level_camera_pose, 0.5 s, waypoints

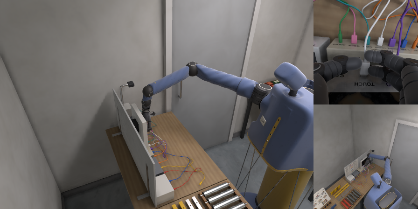R -131 1228 1439, -9 99 -14, 45 -9 -89, 7, tips 0 -18 159, 15 7 161, -15 15 161. Base. Camera 1389, -2 56 83, 100 3 0
R467807610491599486545491411007t500500500i500500500m500500500 B500500500

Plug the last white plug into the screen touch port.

R464807608491599486545491411000t500519489i500485491m500484491
